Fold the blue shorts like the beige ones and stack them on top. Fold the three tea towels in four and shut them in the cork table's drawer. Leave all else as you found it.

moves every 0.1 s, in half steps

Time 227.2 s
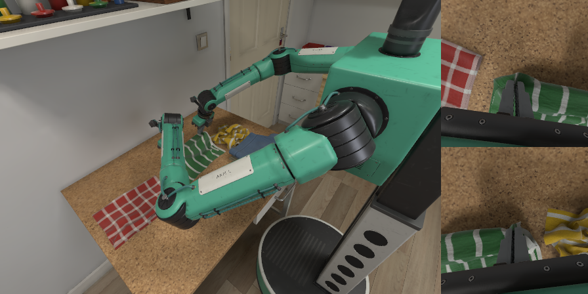C541 R466668471473594520560501580002e564589493 L435668431473594520560500580004e470619330

R528450479499504496500e507466514 L517450474
R531450477499504496500 L519450474496502499500
R531450477499504496500 L519450474496504499500
R533452478499504496500 L522448473496504499500
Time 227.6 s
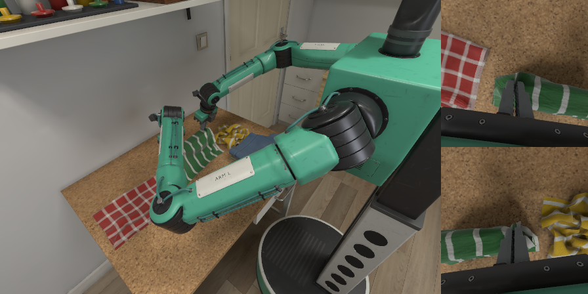C541 R471658465475595519562501578002e566583496 L439658426475595520562500579004e468616325

R533452478499504496500 L522448471496502499500
R534450474 L523450469496502499500
R534452472499504498500 L523452469497504497500
R536452472499504496500e502470507 L525450467e492472477
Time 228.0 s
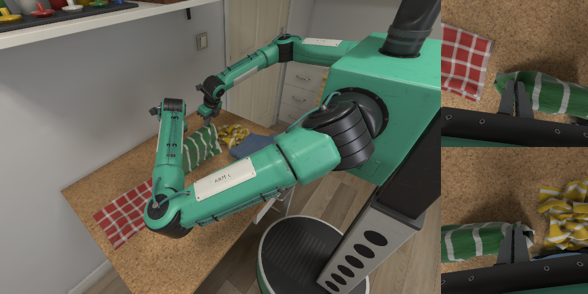C541 R477648459477596518564501577002e567578498 L444648420478596519564499577004e467612320

R536452472499504496500e503468505 L525450467496504499500e493474478
R539452471499504496500 L526450465496504499500e495478478
R539452469 L528452464
R541452469499504496500 L531450463496502499500
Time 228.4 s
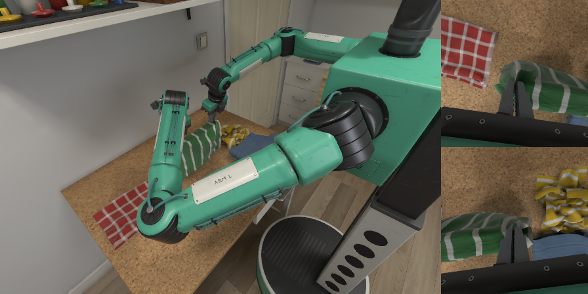C541 R484638452479596517565501576002e568571500 L450638414479596518566500576004e466607314

R541456471 L528452464496504499500
R527472482 L516470477
L505488489
L499496496
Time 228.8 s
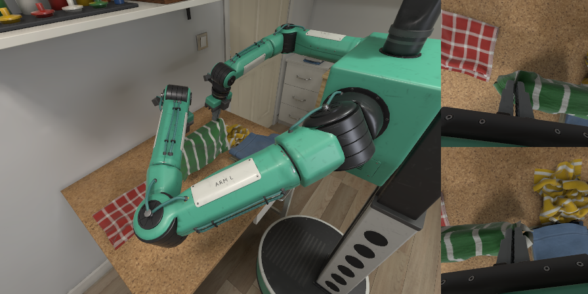C541 R487633448480597517566501575002e569568500 L453634410481596518567500574004e466605311

hold
hold
hold
hold
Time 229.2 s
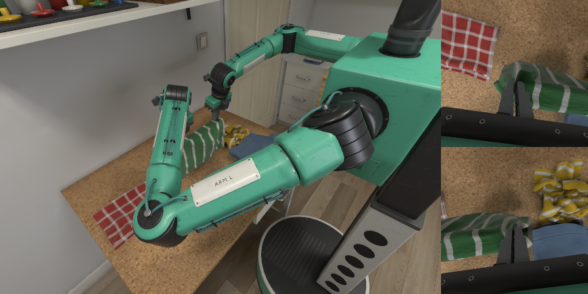C541 R487633448480597517566501575002e569568500 L453634410481596518567500574004e466605311

hold
hold
hold
hold
